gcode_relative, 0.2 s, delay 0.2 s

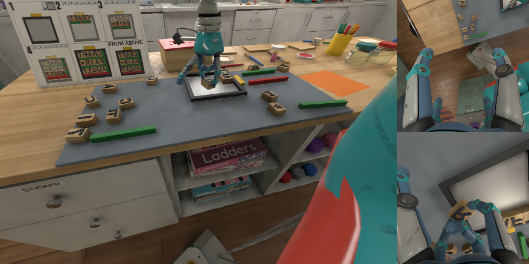R 447 -372 70, -4 1 -100, -16 -99 -1, 68, tips 0 -98 105, 20 0 124, 0 -17 79, -29 0 126. L 488 63 540, -1 0 -100, 0 -100 0, 126, tips 0 73 123, 73 0 123, 0 -73 123, -73 0 123. Base. Head -42 45. Camera 138 -55 275, 53 -47 -71, -67 -74 0

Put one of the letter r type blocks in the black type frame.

T1 G91 G1 X-2.7 Y-27.8 Z-0.7 A-0.1 B-0.1 C19.3 S67.8
